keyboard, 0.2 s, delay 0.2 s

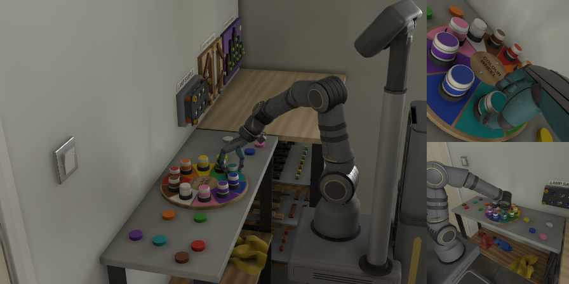R 30 908 1652, -1 99 -14, -100 -1 4, 34, tips 12 15 104, 18 60 105, 3 62 105. Base. Camera 952, -2 44 90, 100 4 0

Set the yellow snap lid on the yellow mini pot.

> z15 thumb 1 0 0 index 0 2 0 middle 0 1 0
